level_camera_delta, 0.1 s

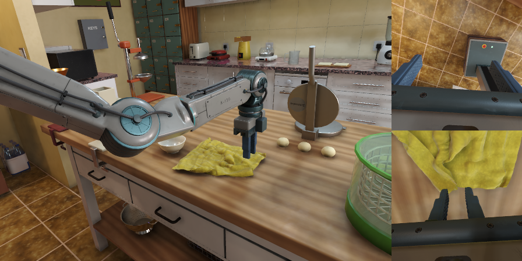R 139 362 676, 0 100 0, 61 0 79, 26. L -902 91 966, 0 100 0, 92 0 -38, 110. Camera 427, -2 38 92, 100 6 0

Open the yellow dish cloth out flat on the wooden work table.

R499531498500500500500 L500500500500500500500
